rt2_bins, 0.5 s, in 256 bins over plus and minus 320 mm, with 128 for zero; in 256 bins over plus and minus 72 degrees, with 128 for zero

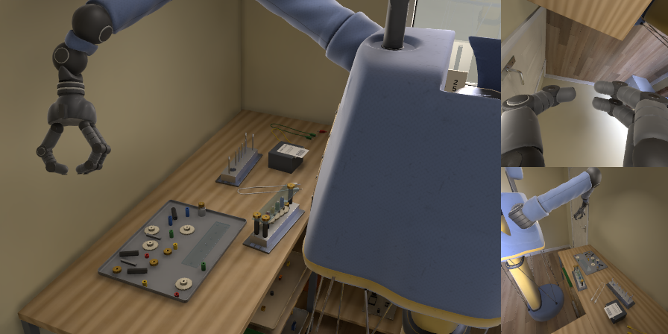R 697 225 500, -24 47 -85, -95 -29 11, 27, tips 0 -25 158, 15 24 160, -15 24 160. Base. Camera -69 1045 1127, 32 -80 -50, -93 -38 1

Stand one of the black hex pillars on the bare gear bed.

0 134 86 74 97 135 73 210 128 128 128 128 128 128 128 128 128 128 128 128
